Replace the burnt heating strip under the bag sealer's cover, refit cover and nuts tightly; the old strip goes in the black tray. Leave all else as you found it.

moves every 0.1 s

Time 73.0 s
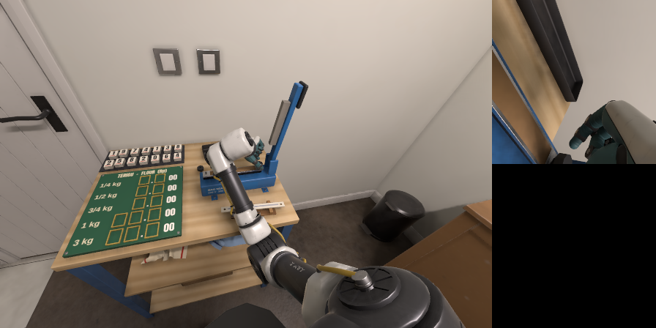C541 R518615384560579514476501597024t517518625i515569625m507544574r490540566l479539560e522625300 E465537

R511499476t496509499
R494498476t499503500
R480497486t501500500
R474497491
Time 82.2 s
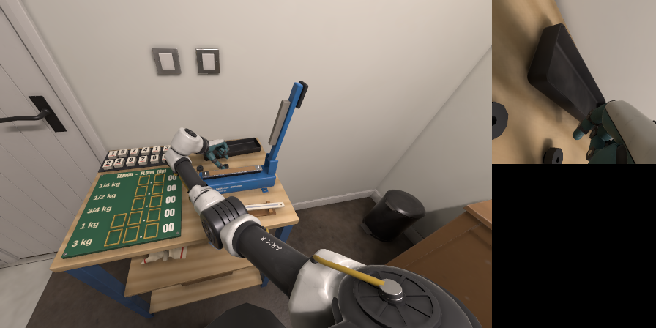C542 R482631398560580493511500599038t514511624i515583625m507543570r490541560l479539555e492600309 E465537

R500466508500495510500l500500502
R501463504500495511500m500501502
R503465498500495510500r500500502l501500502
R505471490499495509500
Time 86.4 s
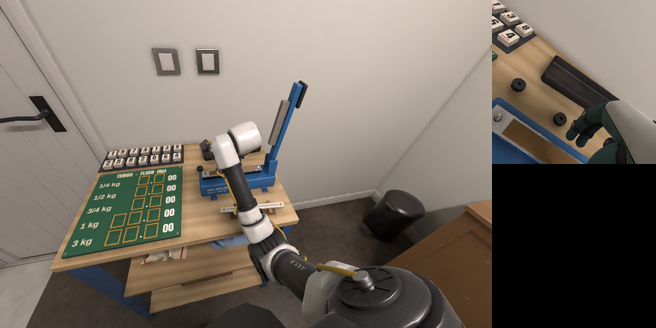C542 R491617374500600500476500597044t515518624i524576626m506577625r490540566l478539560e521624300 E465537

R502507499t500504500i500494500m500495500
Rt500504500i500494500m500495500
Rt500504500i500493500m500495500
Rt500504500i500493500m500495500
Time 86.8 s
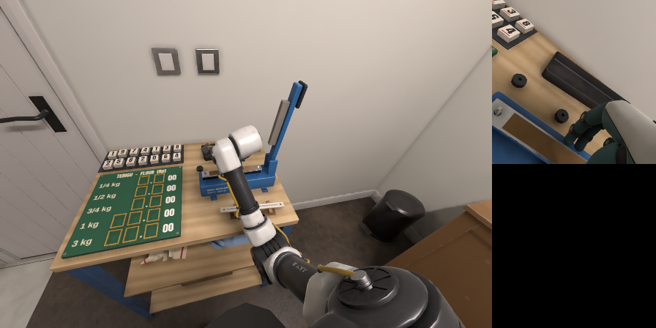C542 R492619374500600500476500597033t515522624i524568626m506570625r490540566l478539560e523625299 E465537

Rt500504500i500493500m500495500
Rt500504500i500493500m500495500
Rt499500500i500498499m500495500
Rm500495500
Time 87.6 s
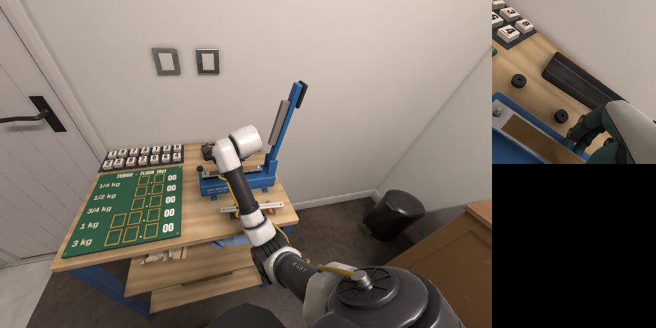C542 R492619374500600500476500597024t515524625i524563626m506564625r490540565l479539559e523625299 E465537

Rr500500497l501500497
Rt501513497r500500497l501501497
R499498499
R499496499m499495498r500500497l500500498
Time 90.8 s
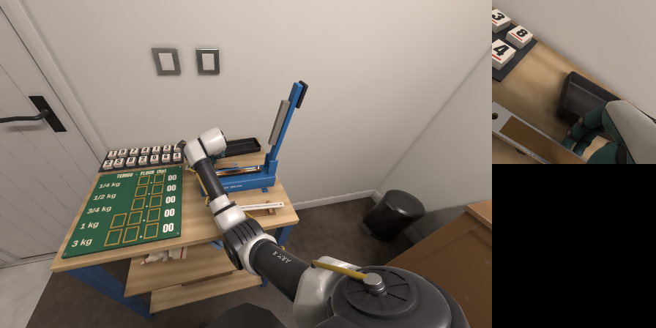C542 R469634395499600500488500599024t515524624i525562626m506563625r490543556l478541551e504615303 E465537

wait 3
Rt501507499i499495499m500498499
R500497499t500499500i500499500m500499500
Rt500498500i500502500m500502500
R499495499t500496500i500504500m500504500
R499492498t500491500i501515499m500512500r500499502l500499501
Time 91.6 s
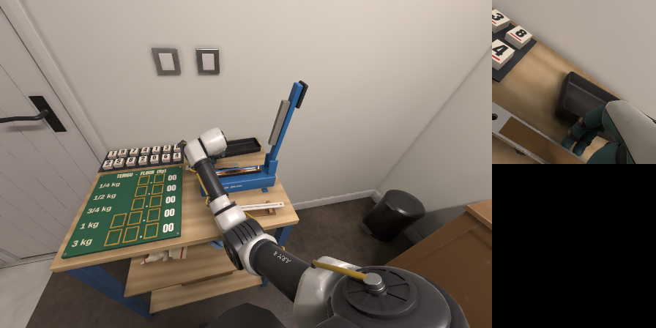C542 R470634395499600501488499599027t515522625i525564626m506565625r490543556l478541551e504615303 E465537

R500487498t500490500i499515499m500512500r500497503l500498505
R501482498498499500500t500496500i499510499r500499505l500499504
R501478499497499499500r500499503
R504472496497498499500t500502500r500501505l501499504
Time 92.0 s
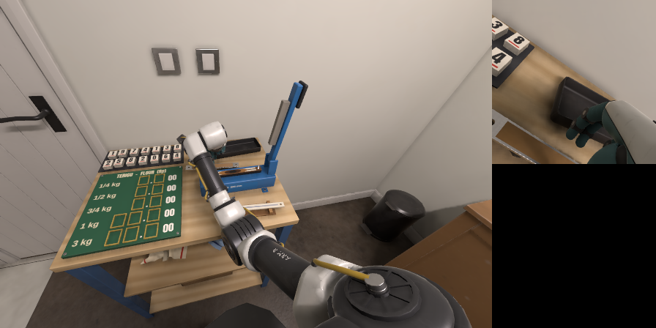C542 R470628395499600499487501599048t515515625i524578625m506577625r490541560l478540555e503612305 E465537

R508470492496498499500t500502500r500499505l501499504
R515470486497497499500r500499505l501499504
R521476481498497499500
R528482472499496499500
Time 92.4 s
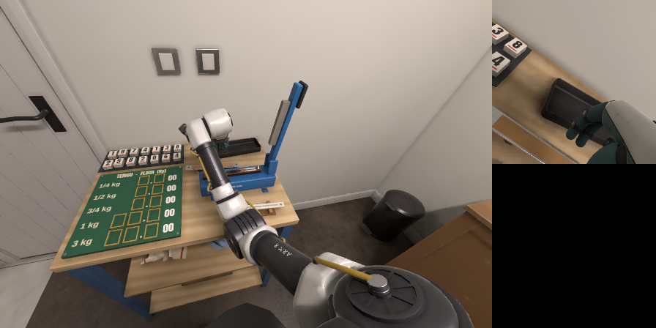C542 R475618391501600495483505598046t515516625i524578625m506577625r490540566l479539559e505611308 E465537

R532487466500496500500
R531491464502496500500
R527494467503496501500
R520496473503496501500
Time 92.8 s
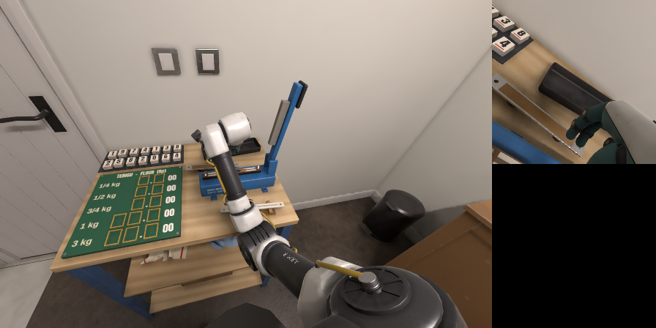C542 R487614378500600498478502598046t515516625i524578625m506577625r490540566l479539559e515620303 E465537

R513498481
R507498490501499500500
hold
R500498498
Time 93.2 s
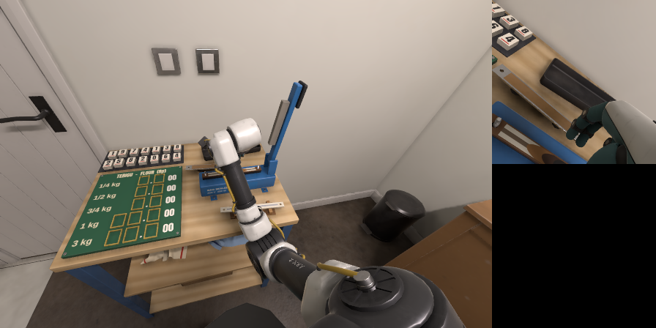C542 R491614374500600500476500597046t515516625i524578625m506577625r490540566l479539559e519623301 E465537

hold
hold
R501506499t500505500i500495500m500495500
R502513499
R503516499t500505500i500495500m500495500
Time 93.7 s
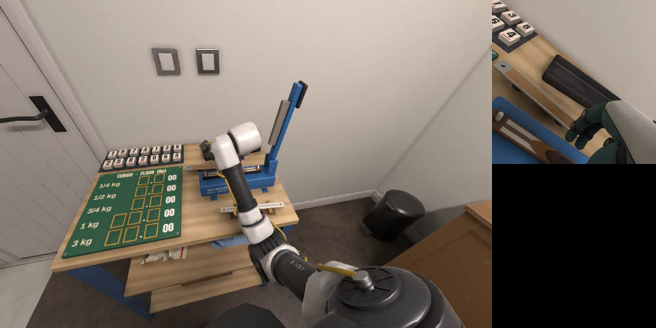C542 R491617374500600500476500597038t515520625i524573625m506573625r490540566l479539559e521624300 E465537

R502512499t500505500i500495500m500495500
R502507499t500505500i500495500m500495500
Rt500505500i500495500m500495500
Rt500505500i500495500m500495500
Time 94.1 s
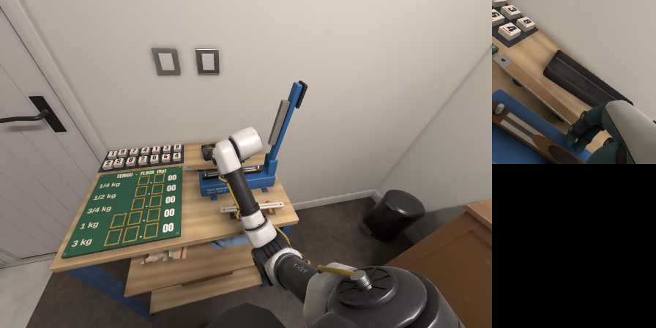C542 R492620374500600500476500597027t515526625i524568625m506567625r490540566l479539559e523625298 E465537

Rt500505500i500495500m500495500
Rt500505500i500495500m500495500
Rt500505500i500495500m500495500
Rt500506500i500495500m500495500
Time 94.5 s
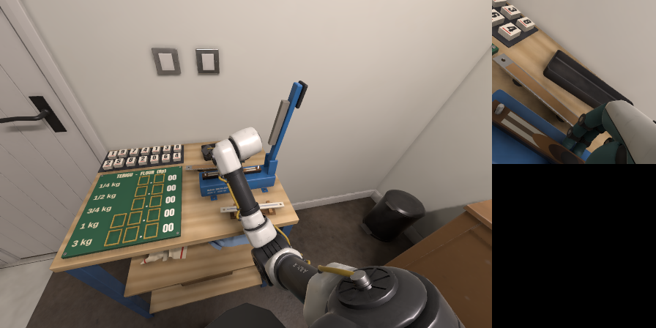C542 R492620374500600500476500597018t515530625i524563625m506563626r490540566l479539559e523625298 E465537

Rt500502499i499500500m500499500
Rt500507497i499498499m500498498r500500499l500500499
Rt501512496i499497498m500496497r500500497l500500498
Rt501513496i499494498m499494497l501500497
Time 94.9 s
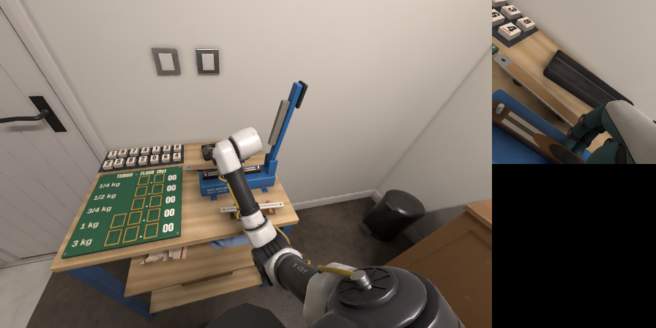C542 R492620374500600500476500597017t515531624i524562625m507562625r490540565l479539559e523625298 E465537

Rr500500497
Ri499495499r500500497l501501497
Rr500500497
Rr500500497l500500498
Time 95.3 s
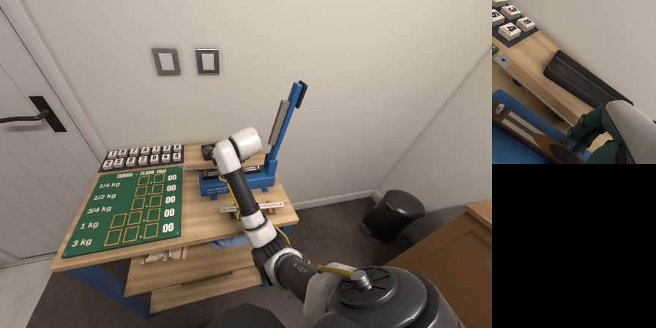C542 R492620374500600500476500597016t515531624i523562625m506562625r490540560l479540555e523625298 E465537

R499498499r500500497l500500498
hold
hold
Rr500501498l500501498
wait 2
R500497498r499501499l500501499
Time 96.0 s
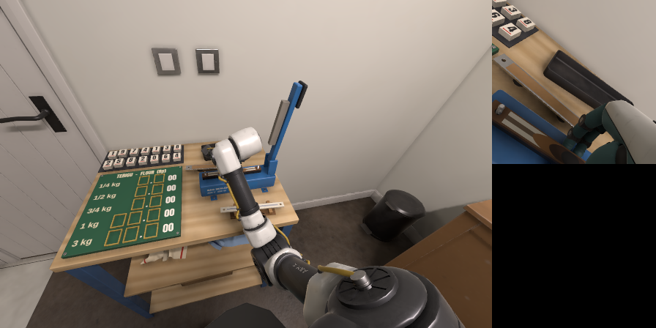C542 R492620374500600500476500597016t515531624i523562625m506562625r491541557l479540551e523625298 E465537

hold
R500494498
R500492498r500502499l500501500
R500488498
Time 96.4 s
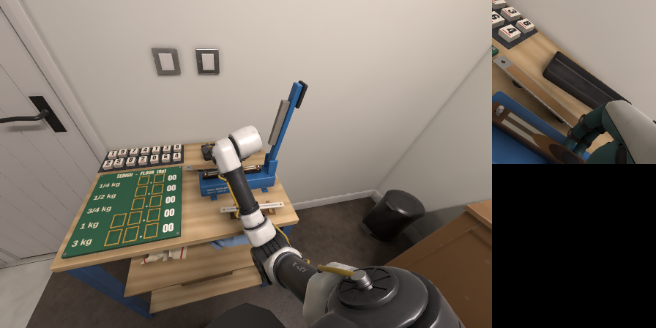C542 R492619374500600500476500597016t515531624i523562625m506562625r490542556l478542551e523625299 E465537

R500486499
R500484499
R500485499
R499486499
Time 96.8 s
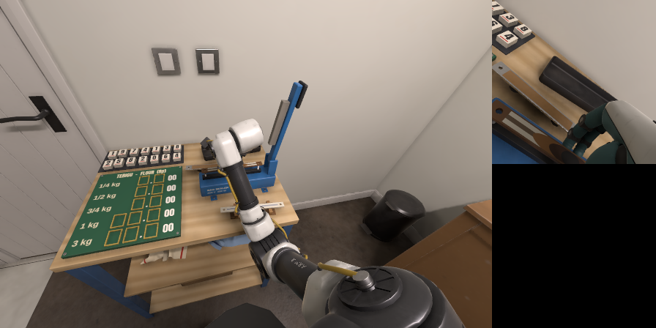C542 R492614374500600500476500597016t515531624i523562625m506562625r490543556l478542551e521623301 E465537

R499488499
R499492498
Rt500511497
hold
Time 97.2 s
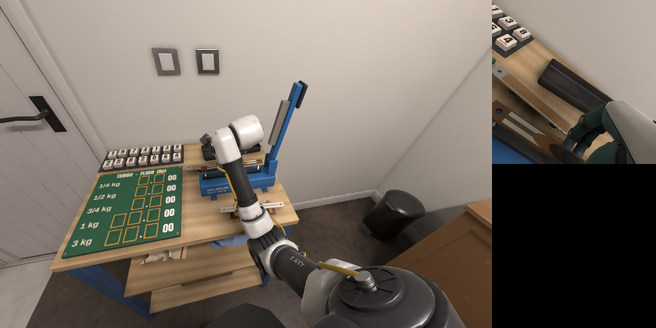C542 R492611374500600500476500597016t515531624i523562625m506562625r490543556l478542551e520622303 E465537

R500498499
hold
R500497504501500500500
R499496512502499500500
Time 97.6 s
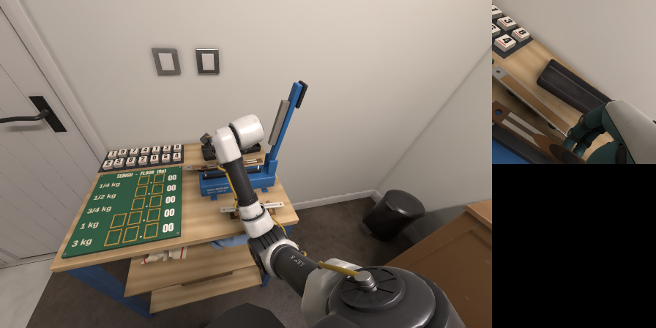C542 R492611375500600500476500597016t515531624i523562625m506562625r490543556l478542551e520622303 E465537

R497496525504498501500
R496497537505497502500
R495500546506496503500
R493504552507496503500
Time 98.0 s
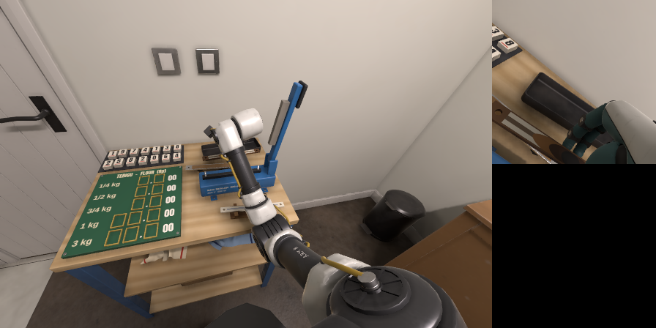C542 R490611388498600505472494596016t515531624i523562625m506562625r490543556l478542551e523617309 E465537

R492508554508496503500
R491512555508496504500
R492514552508496504500
R492515546508496503500
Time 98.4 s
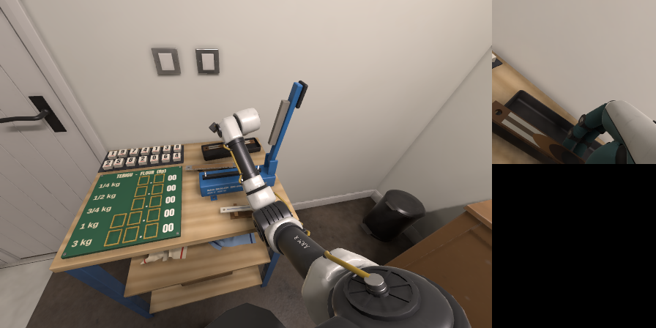C542 R486617412492599515467483593016t515531624i523562625m506562625r490543556l478542551e523611315 E465537

R493512536507497502500
R494509525505498502500
R496505515
R498502506502500501500
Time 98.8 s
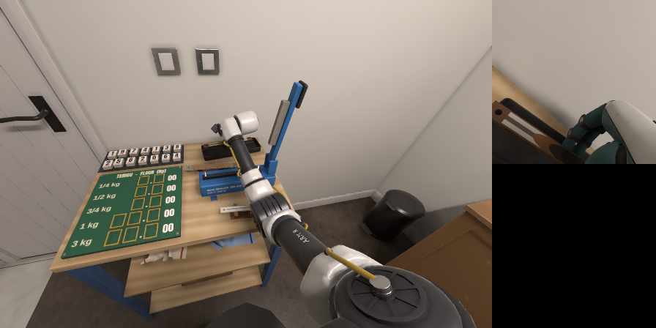C542 R485621421490598519465478591016t515531624i523562625m506562625r490543556l478542551e521606318 E465537

hold
hold
hold
R502501507
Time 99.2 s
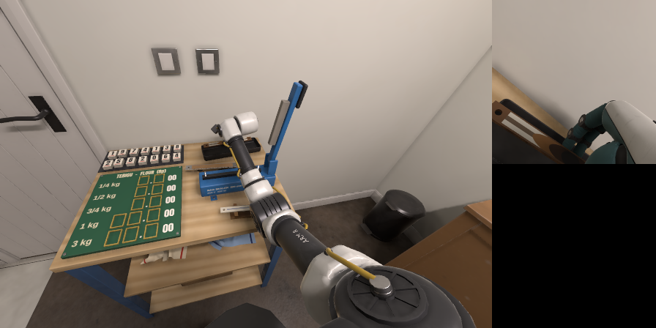C542 R484621422489597520465477591016t515531624i523562625m506562625r490543556l478542551e520606318 E465537

R505505515
R507510520
R506515519i499494498
R503517512
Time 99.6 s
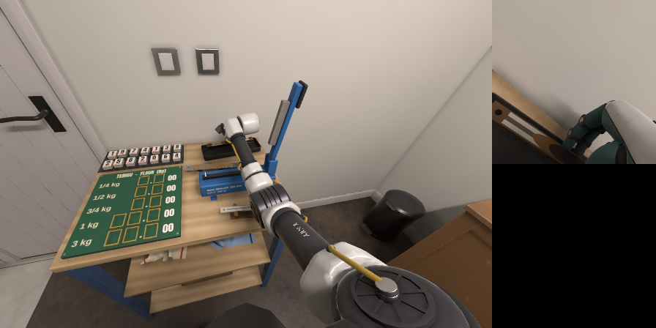C542 R486626429489597520465478591016t515531624i523562625m506562625r490543556l478542551e520601322 E465537

R501517504
R499515499
R500512498
R500506498
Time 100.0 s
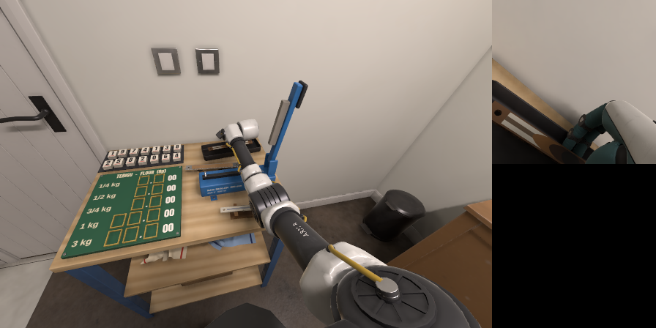C542 R487633431489597520465477591016t514531624i523562625m506562625r490543556l478542551e519600322 E465537

hold
hold
hold
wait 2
Rt500505499i500497499m500497499
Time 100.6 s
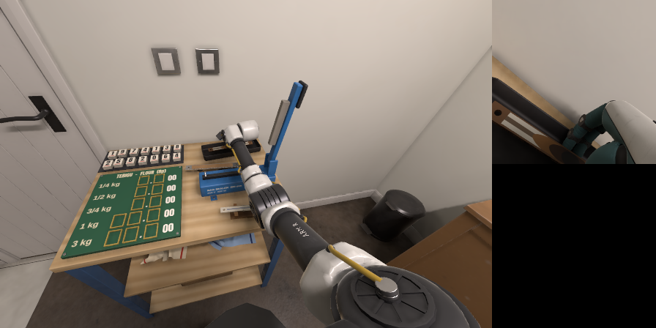C542 R487633431489597520465477591016t514531624i523562625m506562625r490543556l478542551e519601322 E465537

Rt501500500i500499500m500499500
R500496499t500498500i500502500m500502500
R500495499t500496500i500505500m500505500
R500491498t500496500i500505500m500505500
